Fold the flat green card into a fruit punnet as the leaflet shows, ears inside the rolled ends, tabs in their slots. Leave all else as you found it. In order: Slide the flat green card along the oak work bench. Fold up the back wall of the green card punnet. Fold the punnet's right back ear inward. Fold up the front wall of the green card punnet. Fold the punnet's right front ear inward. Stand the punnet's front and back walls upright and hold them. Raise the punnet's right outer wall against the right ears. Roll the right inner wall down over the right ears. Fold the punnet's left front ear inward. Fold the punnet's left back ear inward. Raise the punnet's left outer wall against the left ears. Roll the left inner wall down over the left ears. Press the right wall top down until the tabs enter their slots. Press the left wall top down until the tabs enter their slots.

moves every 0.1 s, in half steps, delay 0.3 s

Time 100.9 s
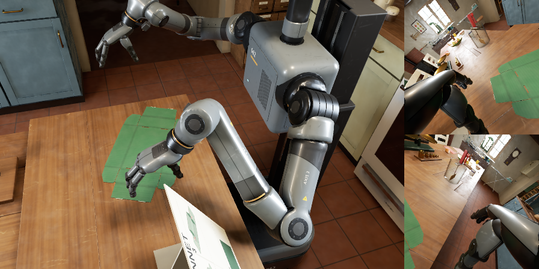C545 R431657498501600500403501475096t517487622i529606624m506607625r482607621e498658567 L476666377501600499597500525096t517513622i529394623m506393625r482393621e559680357

hold
R500496500 L500496500
R500484500e500484500 L500484500e500484500
R500470500e502468500 L500468500e502468500
R502456500e500456500 L500456500e500456500
R502448500e496454499 L502448500e494454499
R500448500e494454497 L502448500e492454499
R498454500e498458500 L500454500e496458499
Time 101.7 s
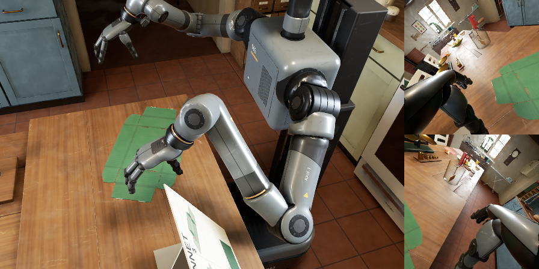C545 R431651498501600500403501475096t517487622i529606624m506607625r482607621e498652567 L476660377501600499597500525096t517513622i529394623m506393625r482393621e558674356

R500460500e500460500 L500462500e500460500
R502462500e500460500 L500462500e502460500
R502460500e500460500 L500460500e502460500
R500458500e500458500 L500458500e500458500
R500460500e500460500 L500460500e502460500
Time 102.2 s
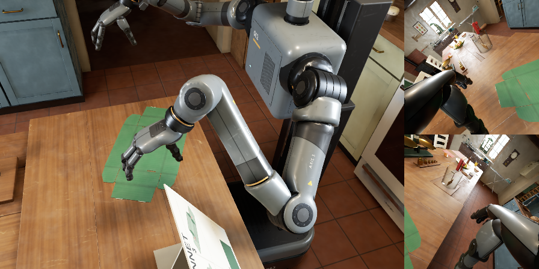C545 R431639498501600500403501475096t517487622i529606624m506607625r482607621e497641566 L476648377501600500597500525096t517513622i529394623m506393625r482393621e557663356

R500464500e502460500 L500464500e504460501
R500472500e506464503 L500472500e510466502
Le508480501
R500496500
L500500500
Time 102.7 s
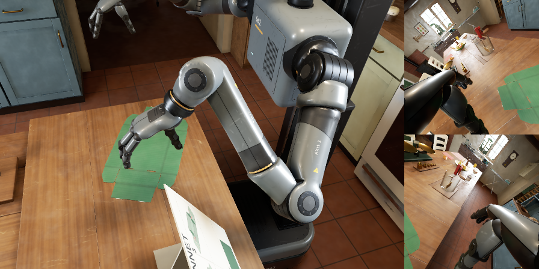C545 R431629498501600500403501475096t517487622i529606624m506607625r482607621e498630567 L476638377501600499597499525096t517513622i529394623m506393625r482393621e558652356

hold
hold
hold
B494500501
B482500502
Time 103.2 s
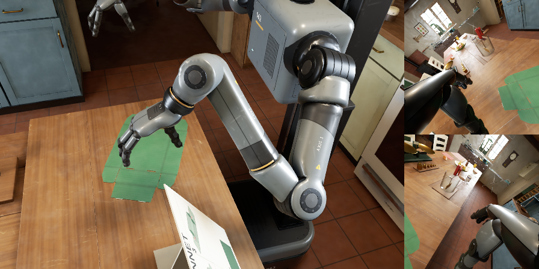C545 R430629498501600500403501475096t517487622i529606623m506607625r482607621e498629567 L476638377501600499597499525096t517513622i529394623m506393625r482393621e559651356

B467500504
B454500506
B445500508
B440499509
B441499509
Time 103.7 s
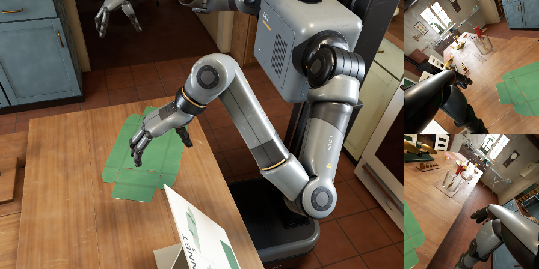C545 R442629500502600500403502474096t517487622i529606623m506607625r482607621e509629569 L488638379501600500597499526096t517513622i529394623m506393625r482393621e572651359

B446499507
B455500504
B467500503
B481500501
hold
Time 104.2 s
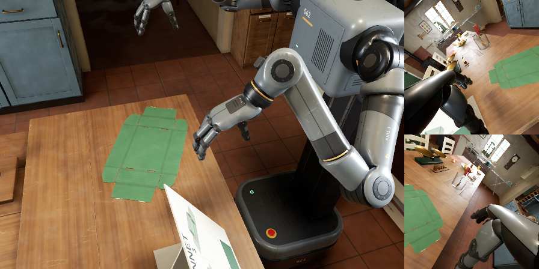C545 R471628504501600500404501471096t517487622i529606623m506607625r482607621e534629575 L521637384500600499596500529096t517513622i529394623m506393625r482393621e604651367

hold
hold
hold
hold
hold
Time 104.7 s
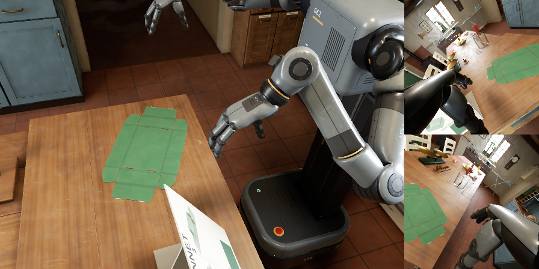C545 R474629505501600500404501471096t517487622i529606623m506607625r482607621e539629576 L524638385501600500596499529096t517513622i529394623m506393625r482393621e608651368

hold
hold
Lt500501500i500498500
Lt500507497i501492496m500495498r500498499
Lt500515492i502486492m500487492r499492495
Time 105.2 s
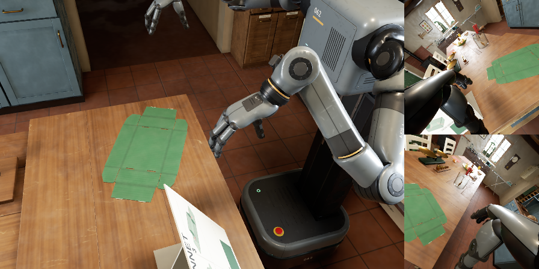C545 R474629505501600500404501471096t517487622i529606623m506607625r482607621e539629576 L525637385501600500596499529096t517513622i529394623m506393625r482393621e608651368

Lt500520488i502481487m500484489r498485491
Lt500517488i502481484m500485488r498484489
Li502488488r498485488
Lt500505495m500491493
Lr499494495
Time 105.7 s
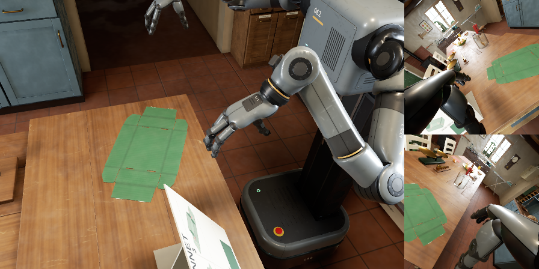C545 R474628505501600500404501471096t517487622i529606623m506607625r482607621e539629576 L525637385501600500596500529096t517529613i531379616m506380616r481382615e608651368

hold
Rt500499500i500502500 Lm500499499
Rt500493497i501508496m500504498r500502499
Rt500485493i502516491m500511494r499509495
Rt500480487i502521485m500520487r498515491
Rt500483488m500519486r498516489
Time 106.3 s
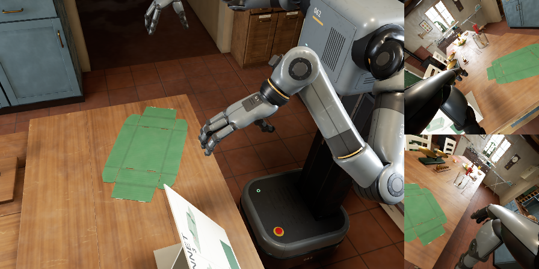C545 R474628505501600500404501471096t517487622i529607623m506607625r482607621e539629576 L525637385501600500596500529096t517537606i532371606m506369607r480370605e608651368

Ri501511490m500513489r498515488
Rt500495495i501505494m500506494
Rr499506494
Rm500501499
R501510496r500501499 L487508505
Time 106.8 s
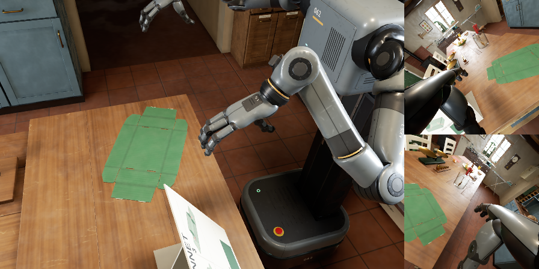C545 R474628505501600500404501471096t517465608i532628608m506629609r480627608e539629576 L525637385501600500596500529096t517537606i532371606m506369607r480370604e608651368

R503528488499500496500 L462522514503500497500
R502548480499500494500 L437536525505500495500
R501560478500500492500 L419544531505500495500
R501566476498500491500 L413550534505500495500
R502566474498500491500 L413550534505500495500
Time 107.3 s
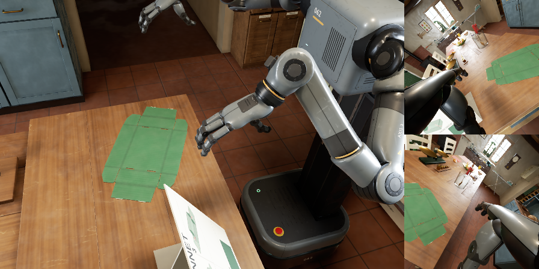C545 R475632503503600500404503471096t517463606i532630606m506631607r480631604e539631575 L520640387502600501596498529096t517537606i532371606m506369607r480370604e603651369

R504566472499500494500 L415552534507498495500
R504566472499500494500 L413554534507498495500
R504568474498500491500 L413554532505500495500
R504570474498498491500 L413554532505500497500
R504570474497498493500 L415556532505498497500
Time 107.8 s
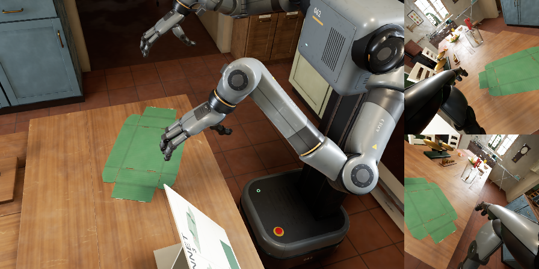C545 R476650496510599499405510471096t517463606i532630606m506631607r480631604e541638572 L497654396509599507595490530096t517537606i532371606m506369607r480370604e588649375

R504570474499500494500 L415558530505498497500
R502570474499500496500 L421558525504500499500
R499572475499500496500 L428562521504500499500
R494570480 L440562513
R485564484 L452560504
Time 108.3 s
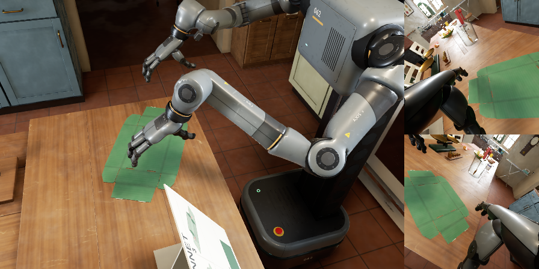C545 R477669489517598498406516471096t517463606i532630606m506631607r480631604e542644568 L474669405514598511594483530096t517537606i532371606m506369607r480370604e572646386

R476558488 L464558494
R469552491 L472554490
R471540493 L478544489
R478528497 L483530492
R486516499 L491518494
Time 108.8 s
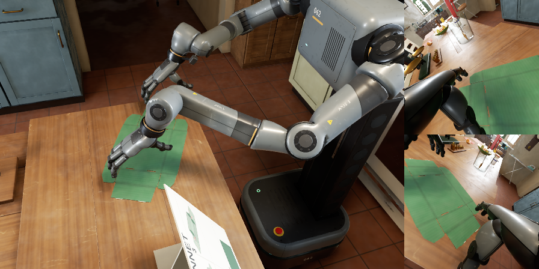C545 R473687485519598498406518470096t517463606i532630606m506631607r480631604e542649563 L461686406515598513594482529096t517537606i532371606m506369607r480370604e565643394

hold
hold
hold
hold
R500508500 L500508500
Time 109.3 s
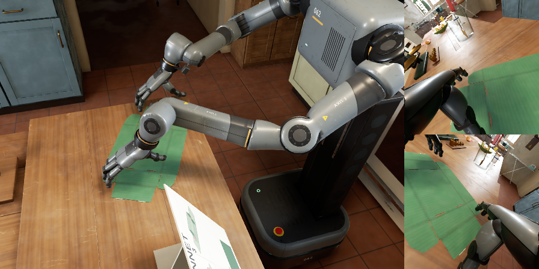C545 R469692484519598498406517470096t517463606i532630606m506631607r480631604e542650561 L458691404514598513594483529096t517537606i532371606m506369607r480370604e563642396

R500518500 L500518500
R500528500 L502530500
R498532500 L502534498
R498530500 L502532498
R500522500 L500524498
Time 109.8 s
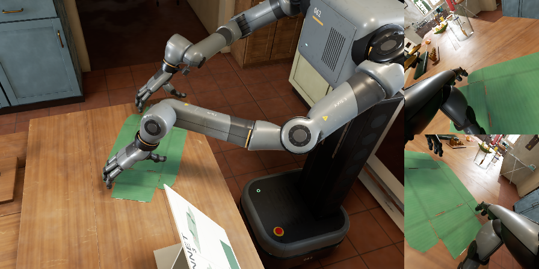C545 R469695484519598498406517470096t517463606i532630606m506631607r480631604e542651560 L458694404514598513594483529096t517537606i532371606m506369607r480370604e564643397

hold
R502512502 L500512498
hold
Rm500498502 Lm500501502
R500510500
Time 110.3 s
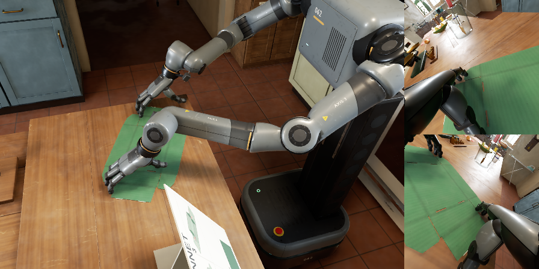C545 R469699484517599498406516470096t517463606i532630606m506632606r480631604e543652560 L458699404513598512594484529096t517537606i532371606m506368606r480369604e564644398

R503508497 L504508501
R506504493m500498503 L509506504
R510504492m500497503 L517506506
R515504495 L527506508
R522504501m500496503 L542506505m500504503
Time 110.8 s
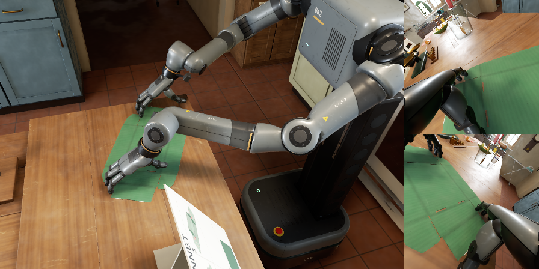C545 R469699484517599498406515471096t517463606i532630606m506633606r480631604e544652560 L458699404512599512594485529096t517537606i532371606m506367607r480369604e565645397

R525504506m500495503 L554506504m500505503r500501500e543528471
R527506508 L567506505e555530465
R527506508m500494503 L574506506m500506503
R529506508 L579506505
R528506510e510496519 L577506505
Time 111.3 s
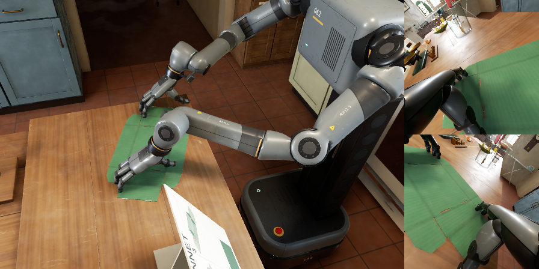C545 R473699483517599498406516470096t517463606i532630606m506633607r480631604e545653561 L466699406512599512594485529096t517537606i532371606m506366606r479369604e572651393

R529506508m500494503 L574508506m500505503
R527506506 L570508507m500505503
R530506505 L572508508
R532506505m500495503 L576508509m500506504
R534506503 L577508511
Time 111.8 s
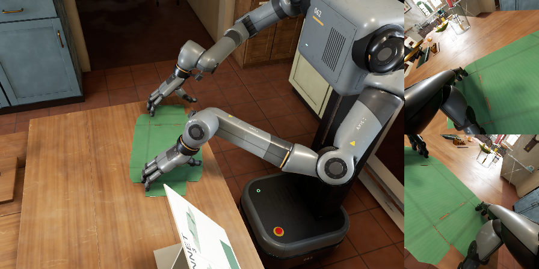C545 R480699485517599497406515470096t517463606i532630606m506631607r480631604e550653567 L487699408512599512595485529096t517537606i532371606m506368607r480370604e592660385

R532506503 L579508512
R530506503 L571508512
R526506502 L561508510
R520508502 L545510508
R514508501m500496503 L532510505e520498492
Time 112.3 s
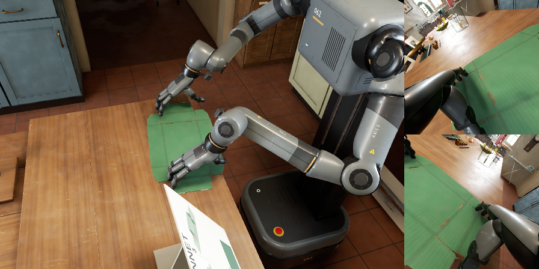C545 R487699486517599497406515470096t517463606i532630606m506631607r480631604e553654569 L505699411511599512595486529096t517537606i532371606m506368607r480370604e606664383

R508508502 L518510502
Lm500507504
Rm500495503
L504508501m500508504
L502508498
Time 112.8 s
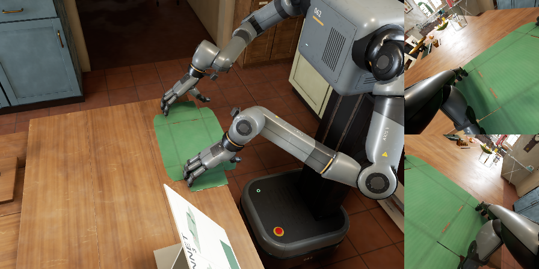C545 R492699486517599497406515470096t517463606i532630606m506632607r480631604e556654571 L515699413511599512595486529096t517537606i532371606m506367607r480370604e615664381

R498506498 L495508495m500508504
R497506495 L487508493
L495510493
R503508497 L507512495
R507508495 L516512500m500501502
R509508496m500497502 L520512500m500501502
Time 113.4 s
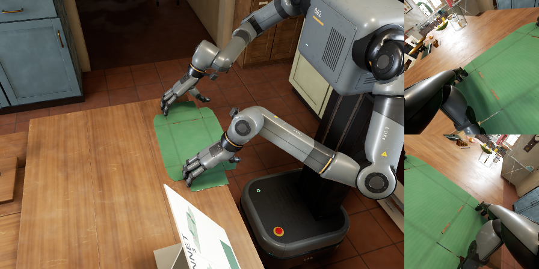C545 R491699486517599497406515471096t517463606i532630606m506630608r480631604e555654570 L513698412511599512595486529096t517537606i532371606m506374609r480370604e613664381

L516510500
hold
Rm500496502
hold
L502510498
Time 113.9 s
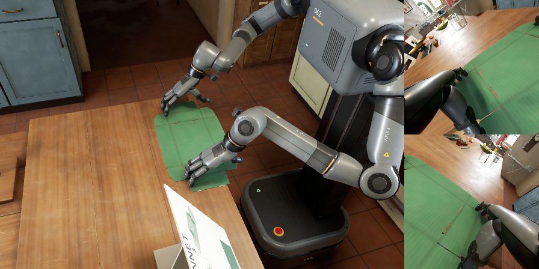C545 R492699485517599498406515471096t517463606i532630606m506631608r480631604e556654570 L516699412511599512595486529096t517537606i532371606m506368607r480370604e616664381

R500506498 L495510495m500506503
R497506497 L489510493
R499506496
L500512498
R503508497m500498502 L509512498m500500502
R505508497 L515512499m500499502
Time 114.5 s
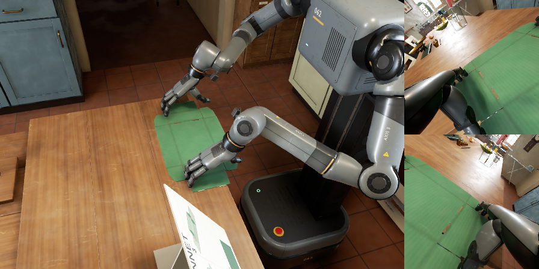C545 R492699485517599497406515471096t517463606i532630606m506630608r480631604e555654570 L515698412511599512595486529096t517537606i532371606m506373608r480370604e615664381

hold
Rm500498502 L507510497m500502502
hold
Lm500504502
hold
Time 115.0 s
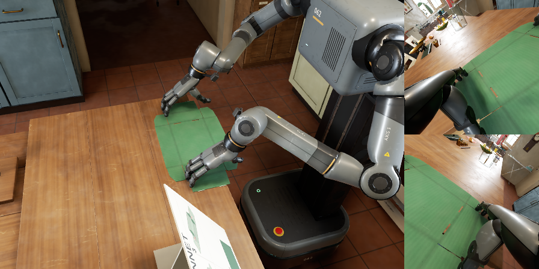C545 R492699485517599497406515471096t517463606i532630606m506631607r480631604e555655570 L516699412511599512595486529096t517537606i532371606m506368607r480370604e616664381

R504506499 L507510497m500505503
R506506499 L510510500
L512510501m500506503
R506506499 L512508501m500507504
hold
Lm500507504
L504508501m500508504
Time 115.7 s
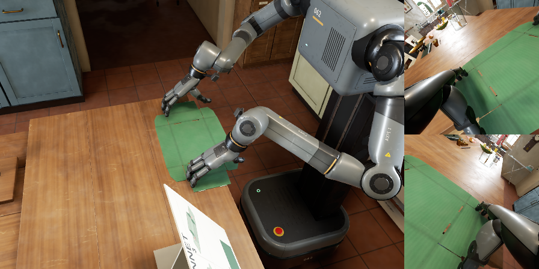C545 R492699485517599497406515471096t517463606i532630606m506632607r480631604e556655570 L518699412512599512595485529096t517537606i532371606m506367606r480370604e618664381

hold
R502506500m500496503 Lm500508505
R496496501 L499500496
R491484502m500495503 L495490493m500508505
R489462502 L495484493
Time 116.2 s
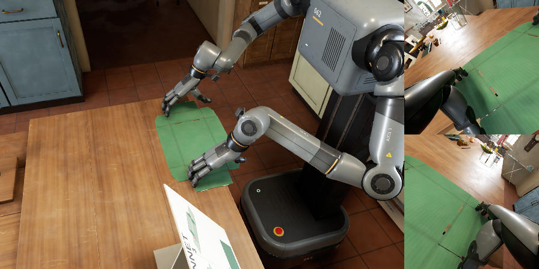C545 R493699485517599498406515470096t517463606i532630606m506632607r480631604e556654570 L518699412512599512595485529096t517537606i532371606m506368606r480370604e618664381

R492444500t500501500i500499501m500500499r500499501 L497480495m500503501
R495452497500500498500m500502499 L495480505501500504500m500496498
R492466490501500496500t500502502i500498503m500500501r500498502 L490484518499500512500m500494497
R485474482502500492500i500499501m500499501r500498502 L482488533497502524500m500494497
R479478475503500488500t500505504i500497502m500497502r501495504 L474488543497504532500
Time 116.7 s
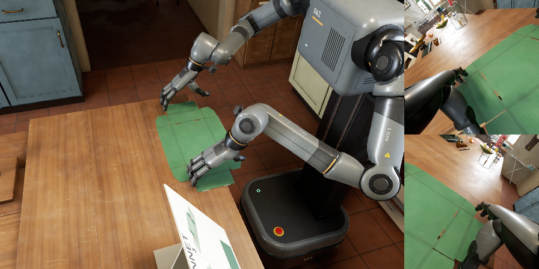C545 R491689485519598498406517470096t517464607i532629607m506628609r480630605e552652570 L517694412512598513594485529096t517537606i532371606m506375611r480370604e616664380

R476482468505500487500t500504503i499496504m500497503 L473492547496506536500
R477484464505500487500i500496503m500499501r501494505 L475494548496506536500
R476486462503500484500i500499501m500499501r500499501 L477496546496506536500
R473486457504498482500t500503504i499495504m500495504r500496504 L480496543494506536500
R468486450506498481500t500505505m500493506r500496504 L486498534495504532500
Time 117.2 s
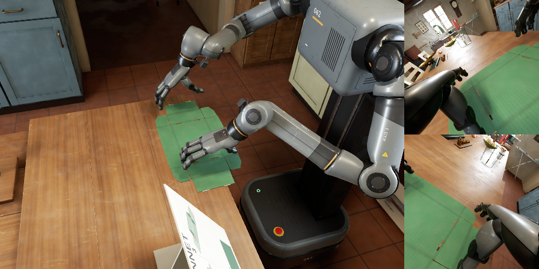C545 R486684478529596501408528471096t517469611i531625611m506626612r480624609e542650560 L510692422485598509596512525096t517537606i532371606m506369608r480370604e619667385

R465486445507500479500t500507504i499493505m500493505r501493505 L491502521496502526500e519506515
R466486443507500477500t500511505i499492505m500490506r501494504 L496508509496502518500e519502508
R467488444507500477500i499492505r501492505 L502512502497502512500e517502508
R469490448507500479500t500506503i499489507m500490506 L504516501498500508500
R472492453506500483500t500503501i499489506m500494504r501493504 L502516500499500506500
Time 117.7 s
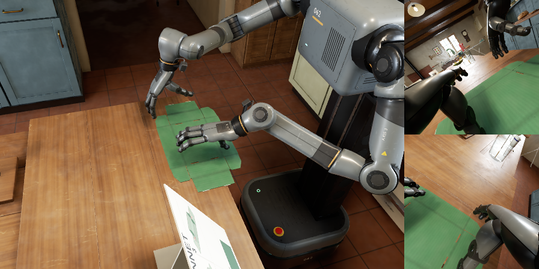C545 R478680467545589506415545473096t517474615i530619616m506619618r481618615e531646545 L505691430462592505591536521096t517537606i532371606m506369608r480370604e623670390

R476494460503500484500t500504502i499494504r501494503 L500514500499500504500
R479496465503500486500t500505502i499494502m500495501r501494502 L500514500499500504500
R485498476502500492500t500504502m500495500r501495501 L500510500
R491498486501500496500t500504502r500496500 L500508500500500502500
R497498493m500498500
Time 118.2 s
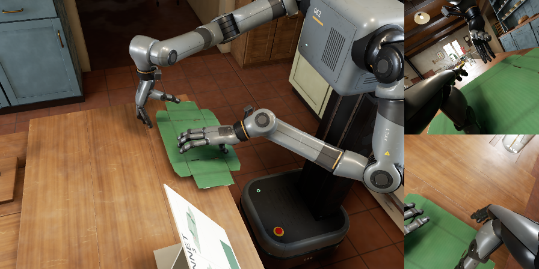C545 R471677453562578511426563476096t517485621i529604624m506607624r482607621e521634519 L506695430456590504588543520096t517537606i532371606m506369608r480370604e627671392

Rt500503501
hold
hold
R500512500503500497500t500503501i500503499m500498500r500498500
R502524500504498493500t500508502i500499500m500497501r500495500
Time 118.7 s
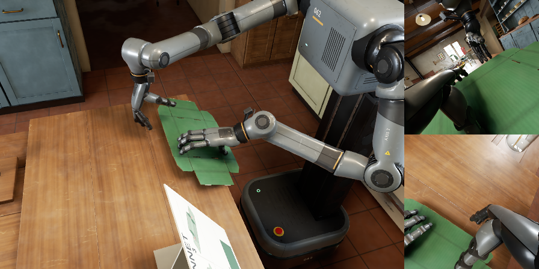C545 R470677451564576511427564476095t517490623i528599626m506603624r482603621e521631516 L506696430455589504588543520096t517537606i532371606m506369608r480370604e628671393

R506534499505498489500t499505501i500499499m500495500
R508540502505498485500t499503500i500500499m500495500r501494500
R510536502505498485500t500502499i500503498m500495500
R512528503503500486500t500503499i500501498m500495500r501494500
R521518507505500487500t500503500i500498498m500495500
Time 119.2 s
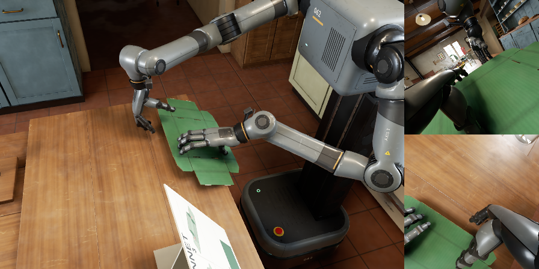C545 R471682451568572514432570477084t517496624i528594627m506599625r483599621e521631512 L506696430455589504588543520096t517537606i532371606m506369608r480370604e628671393

R530512511505500487500t500505500i500496498m500495500r500495500
R532508511505500489500t500505500i501505499m500498500r500498500
R528506510502500492500t500515500i500500501m500496500r500498500
R517502506501500494500t499500500i500501500m500499500 L498494500
Rt500507500i499492500m500497500 L496486499
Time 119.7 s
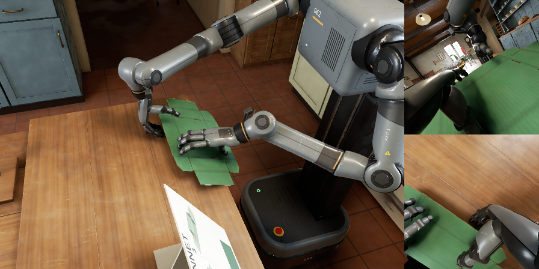C545 R477688453578561518443579480074t517502624i528593625m506592625r483591621e523632508 L506696430455589504588543520096t517537606i532371606m506369608r480370604e628671393

R502500500t500495500i500496499m500501500 L491476496
Rm500501500 L485472495
R500500500m500501500 L474472496
Ri500501500 L461476500500504500500
L442480502500508502500e441492487
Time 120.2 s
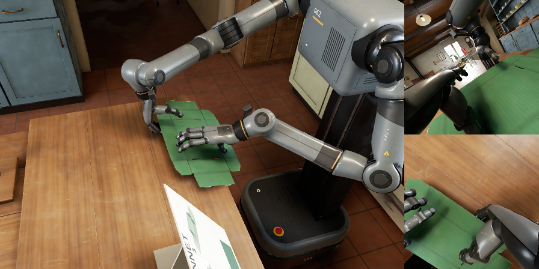C545 R480689454579558518445581481067t517506624i527589625m506590624r484590621e523634510 L504692429455589504588543520096t517537606i532371606m506369608r480370604e625670392

L431484505498510502500e431488489
L437488507498508502500e440490495
L454494506500506502500
L475506503
L490518498
